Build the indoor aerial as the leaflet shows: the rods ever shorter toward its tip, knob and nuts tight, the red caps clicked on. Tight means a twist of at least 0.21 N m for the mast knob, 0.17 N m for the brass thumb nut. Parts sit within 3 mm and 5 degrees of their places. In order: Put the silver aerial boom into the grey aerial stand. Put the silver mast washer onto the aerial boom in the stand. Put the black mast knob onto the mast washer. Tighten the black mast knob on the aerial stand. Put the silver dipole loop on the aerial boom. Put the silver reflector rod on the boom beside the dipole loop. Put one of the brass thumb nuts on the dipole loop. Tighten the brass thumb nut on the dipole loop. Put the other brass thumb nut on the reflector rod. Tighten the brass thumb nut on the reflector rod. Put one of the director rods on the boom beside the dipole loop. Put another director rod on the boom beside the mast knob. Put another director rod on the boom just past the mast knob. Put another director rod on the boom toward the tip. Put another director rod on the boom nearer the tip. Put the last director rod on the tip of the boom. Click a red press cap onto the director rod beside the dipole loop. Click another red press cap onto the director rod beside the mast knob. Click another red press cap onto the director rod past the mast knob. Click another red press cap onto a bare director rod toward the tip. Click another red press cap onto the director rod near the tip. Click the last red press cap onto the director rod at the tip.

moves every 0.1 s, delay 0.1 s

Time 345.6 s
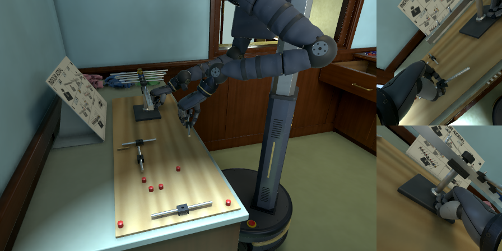C528 R454629536466593489410464475000t534568599i520542563m505540564r490537558l478537554e559574585 L496608465500600499600500498008t515470624i515438625m507456566r490460558l479460553e589539431

L484479526500519500500e463496466
L485479526501519500500t502486496m500499498r500499499l500499499
L484479526501518499500
L483479526500518499500
L482480526500519500500r500498499
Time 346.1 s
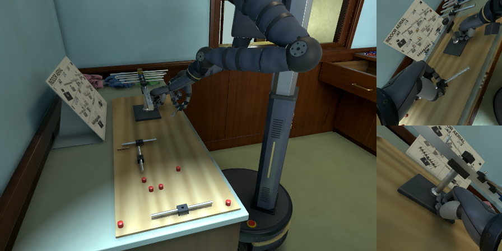C528 R454629536466593489410464475000t534568599i520542563m505540564r490537558l478537554e559573585 L488596479500600499593500463008t515470624i515438625m507455563r490459556l478459551e566538415

Rt498490508 L481481526500519500500
L480482526501518499500
L479483526501518499500
L477484525500519500500
L476486524500519500500
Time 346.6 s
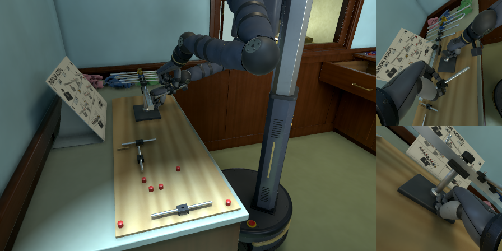C528 R454629536466593489410464475000t534568599i520542563m505540564r490537558l478537554e559573585 L478586493500600499574500433008t515470624i515438625m507455563r490457556l478459551e533535408

L473489523501518499500
L471491522501518499500
L468495520501519500500
L466499519501519500500
L466502518501518500500
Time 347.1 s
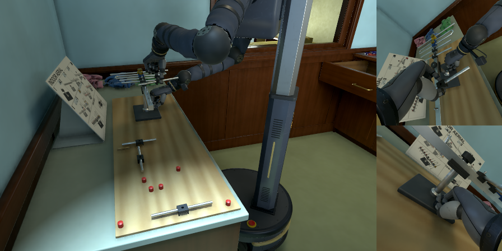C528 R454629536466593489410464475000t534568599i520542563m505540564r490537558l478537554e559573585 L461580506500600499542499409008t516470624i515438625m507455563r490457556l478459551e507532414

L468505518501517500500
L475510514501511500500
L483514509
L491511504500501500500
hold
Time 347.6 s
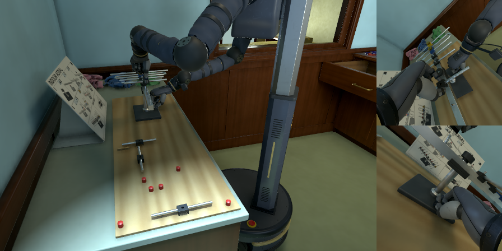C528 R454629536466593488410464475000t534568599i520542563m505540564r490537558l478537554e559573585 L450585512500600499526499403008t516470624i515438625m507455563r490457556l478459551e499540424

hold
hold
L498502499
L498504499501500500500
L498505499
L498504500500500499500
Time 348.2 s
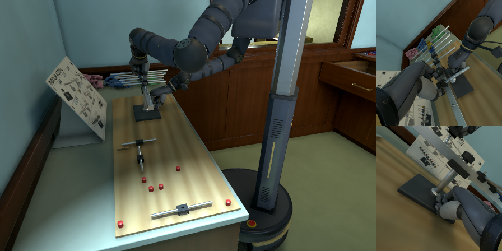C528 R454629536466593488410464475000t534567599i520542563m505540564r490537558l478537554e559573585 L450586512500600500526500403008t516470624i515438625m507455563r490457556l478459551e500540423

L498503500
L498503500
L499503500
L499504501
Rt499489508 L498505501
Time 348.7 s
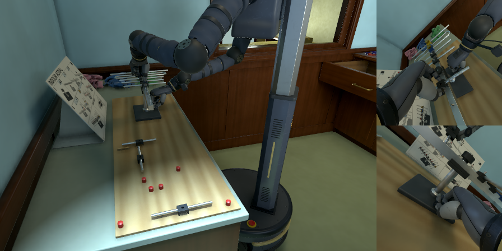C528 R454629536466593489410464475000t534567599i520542563m505540564r490537558l478537554e559573585 L450587511500600500526500403008t516470624i515438625m507455563r490457556l478459551e500540424

L498506500
L499506500
Rt499490508 L499506500
L498506500
L498506500
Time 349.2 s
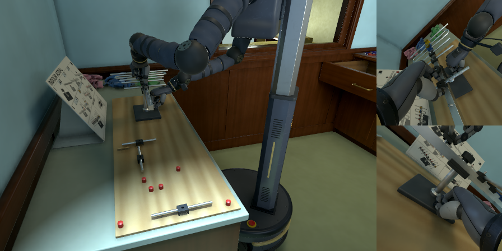C528 R454629536466593488410464475000t534567598i520542563m505540564r490537558l478537554e559573585 L450590511500600500525500403008t516470624i515438625m507455563r490457556l478459551e500541424

L498506500
L498505501
hold
hold
L499501500t501489497i502511497
L499501500500501500500t500496499i500504499
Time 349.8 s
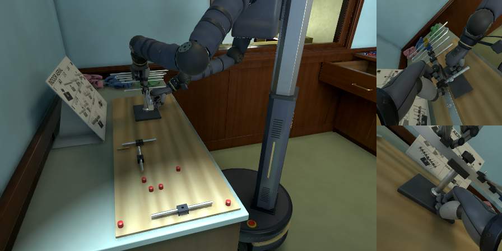C528 R454629536466593489410464475000t534567598i520542563m505540564r490537558l478537554e559573585 L450592512500600500526500403008t516470624i515438625m507455563r490457556l478459551e501542424

Lt500501500i500499500
Rt498490508 L498501500t500502500i500498500
Lt500503500i500497500
Lt500504500i500496500
Lt500505500i500493500m500501505r500502504l500500503
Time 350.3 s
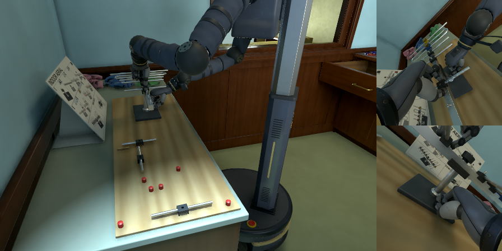C528 R454629536466593488410464475000t534567598i520542563m505540564r490537558l478537554e559573585 L450591511500600500525500403014t515474624i515435625m507455563r490457556l478459551e501542424

Lt500503500i500495500m500501506r500501504l500501503
Lm500500506r500502507l501502506
Lm499500506
Lm499500505r500500503l500500503
Lm500501503r500500502l500500502e504508504
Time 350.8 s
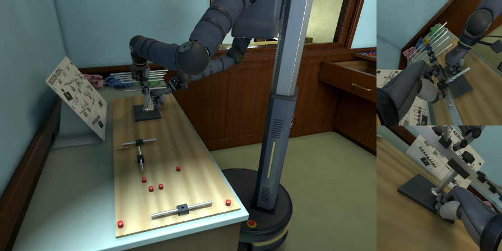C528 R454629536466593488410464475000t534567598i520542563m505540564r490537558l478537554e559573585 L450591511500600500525500403019t515477624i515430625m506457572r490459563l479461557e500542424

Lm500500502r500500502e507513506
hold
Lr500500502l500500501
hold
hold
L502491498500499500500t500501500
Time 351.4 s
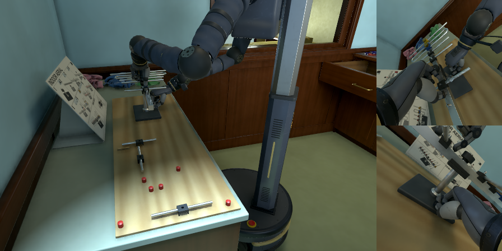C528 R454629536466593489410464475000t534567598i520542563m505540564r490537558l478537554e559573585 L450591512500600500525500403019t515477624i515429625m506457574r490459566l478461559e502545426

Rt499490509 L506483494500497500500
L513488488500490499500
L518496483500484499500
L521500480500482500500e528487477
L520501479500482500500
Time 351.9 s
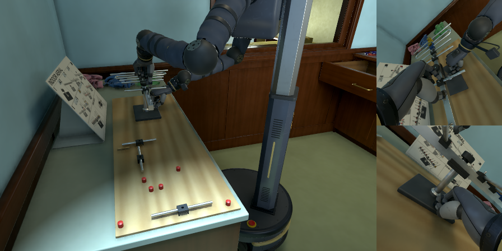C528 R454629536466593488410464475000t534567599i520542563m505540564r490537558l478537554e559573585 L457586505500600500541500409020t515478624i515429625m506457574r490459566l478461559e511538416

L516503477500482500500
L513505474499482500500
L511506473499481499500
L510507472500481499500
L509507472500482500500
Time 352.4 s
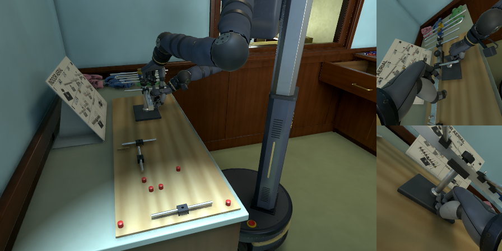C528 R454629536466593488410464475000t534567599i520542563m505540564r490537558l478537554e559573585 L466588492500600500571500429020t515478624i515429625m506457574r490459566l478461559e531535408

L508507471499482500500
Rt498489508 L507507471499481499500
L506508471499481499500
Rt498488509 L506508471499482500500
L506507471499482500500
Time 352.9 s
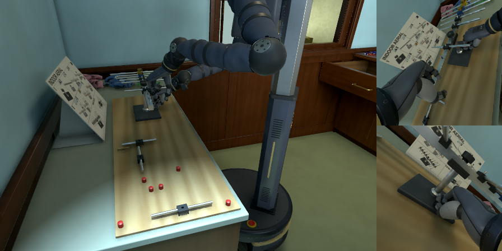C528 R454629536466593488410464475000t534567599i520542563m505540564r490537558l478537554e559573585 L471591475500600500591500459020t515478624i515429625m506457574r490459566l478461559e555538412

L506507472500482499500
L505508472500482499500
L505508471499481500500
L505507471499481500500
L505507471500482500500
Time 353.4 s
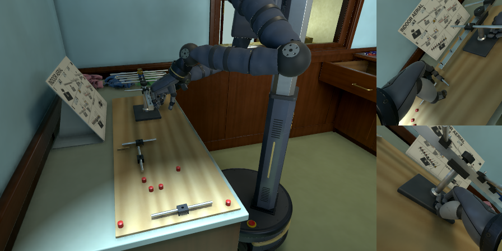C528 R454629536466593488410464475000t534567599i520542563m505540564r490537558l478537554e559573585 L476594459500600500600500493020t515478624i515429625m506457574r490459566l478461559e572542420

L504507471500482500500
L504507471499481500500
L504507471499481499500
L504508472500482499500
L504507471499482500500
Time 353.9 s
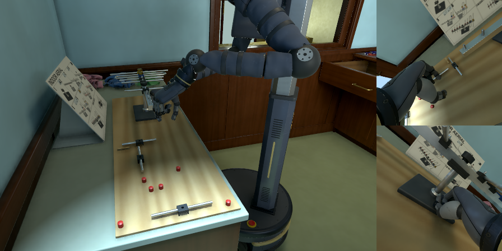C528 R454629536466593488410464475000t534567599i520542563m505540564r490537558l478537554e559573585 L479598443500600500596500528020t515478624i515429625m506457574r490459566l478461559e580546429

L504507471499482500500
L504507471500482500500
Rt499489509 L504507471500481500500
L505507471499481499500
L504507471499482499500
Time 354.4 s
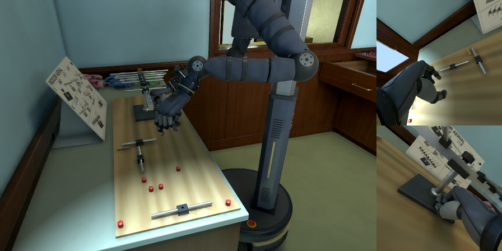C528 R454629536466593489410464475000t534567599i520542563m505540564r490537558l478537554e559573585 L482601426500600501580500560020t515478624i515429625m506457574r490459566l478461559e582552438

L504507471500482500500
L504507471500481500500e494509507
L504507471499481499500e493504498
L504507471499482499500e492500492
L504507471499482500500e491503495
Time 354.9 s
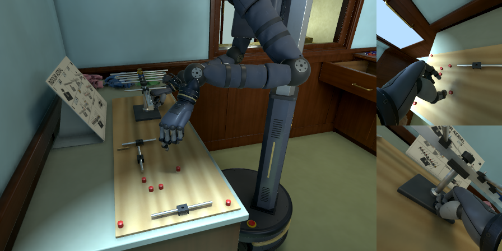C528 R454629536466593488410464475000t534567599i520542563m505540564r490537558l478537554e559573585 L486605410500600500554500584020t515478624i515429625m506457574r490459566l478461559e579555439

L504507471499482500500
Rt498489508 L504507471500482500500
L505506471500481499500
L505506471500481499500
L504507471499482500500
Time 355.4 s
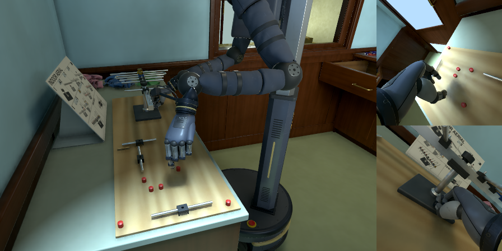C528 R454629536466593489410464475000t534567599i520542563m505540564r490537558l478537554e559574585 L490609392500600501517499598020t515478624i515429625m506457574r490459566l478461559e571560440

L504507471499482500500
L504507471500482499500
L504507471500482499500e479503493
L504507471499481500500e479502493
L504508473499482500500
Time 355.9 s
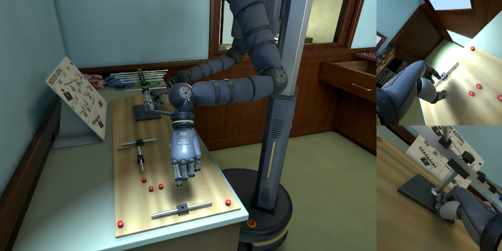C528 R454629536466593489410464475000t534567599i520542563m505540564r490537558l478537554e559573585 L492612377500600501486499599020t515478624i515429625m506457574r490459566l478461559e560563437

L503511478500489499500
L502513483499495499500
L501509491
hold
hold
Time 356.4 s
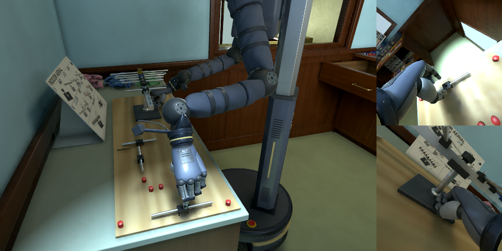C528 R454629536466593488410464475000t534567599i520542563m505540564r490537558l478537554e559573585 L494617368500600500471500596020t515478624i515429625m506457574r490459566l478461559e555563436

Rt499490509 L498500501
hold
hold
L498509500501501500500
Rt499491507 L497517500501502500500
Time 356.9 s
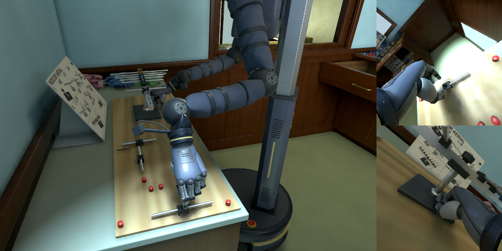C528 R454629536466593488410464475000t534567599i520542563m505540564r490537558l478537554e559573585 L494620368500600501472500596020t515478624i515429625m506457574r490459566l478461559e555563436

Rt499490507 L498518500500502500500
L499515500t500496500i500504500
L499509500t500495500i500505500
Rt499489509 Li500505500
Lt500496500i500505500
